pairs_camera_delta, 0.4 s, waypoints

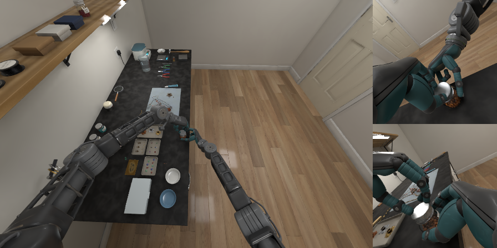R -15 72 846, -88 5 47, 23 -82 52, 41, tips 17 11 125, 24 68 125, 7 67 125, -10 43 56. L -31 40 810, 2 53 85, -99 12 -5, 16, tips 27 -33 122, 18 -71 124, 4 -56 121, -12 -64 122. Base. Head 13 57. Camera 771, 0 -55 -83

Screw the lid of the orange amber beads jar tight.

R: position x=-1 y=+5 z=-1 rotation rx=-0.3 ry=-0.5 rz=-0.5 grip=-15 thumb thumb_x=+2 thumb_y=+48 thumb_z=-15 index index_x=-3 index_y=-22 index_z=-7 middle middle_x=-1 middle_y=-21 middle_z=-8 ring ring_x=+0 ring_y=+0 ring_z=+0 | L: position x=-2 y=+27 z=+15 rotation rx=-1.0 ry=-0.8 rz=+2.0 grip=-15 thumb thumb_x=-8 thumb_y=-26 thumb_z=-11 index index_x=+3 index_y=+21 index_z=-6 middle middle_x=+0 middle_y=+0 middle_z=+0 ring ring_x=+0 ring_y=+0 ring_z=+0 | base forward=+0 left=+0 turn_left=+0.0
